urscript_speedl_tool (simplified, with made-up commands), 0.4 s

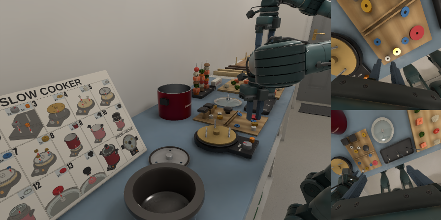R 404 112 896, 0 100 0, 70 0 71, 110. L 312 332 701, 0 100 -1, 99 0 15, 25. Base. Camera 399, -2 38 92, 100 4 0

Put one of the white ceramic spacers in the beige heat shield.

right: speedl(in_tool([0.000, 0.000, 0.000, 0.00, 0.00, 0.00]), a=5)
right: rq_move(0)
left: speedl(in_tool([0.002, 0.012, 0.030, 0.00, 0.00, 0.00]), a=5)
left: rq_move(196)
set_base([0.000, 0.000, 0.000])
